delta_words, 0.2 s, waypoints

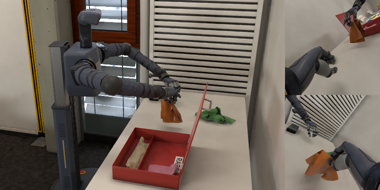R 165 757 1770, 27 87 41, 55 -49 68, 0, tips 16 38 124, 20 53 125, 4 53 125, -12 48 122, -27 88 110. L 208 844 2092, 22 81 -55, -47 58 67, 18, tips 15 -30 124, 21 -63 126, 4 -63 125, -12 -64 122, -28 -66 109. Base. Camera 1747, 0 38 93, 100 0 0

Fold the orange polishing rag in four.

R left 4 up 18 near 8 tipaway 1 cw 7 tipleft 1t502520492i500487495m501494497r500500500l500502500 L right 0 close 1t500501500i500500500m500500500l500500500 B500500500
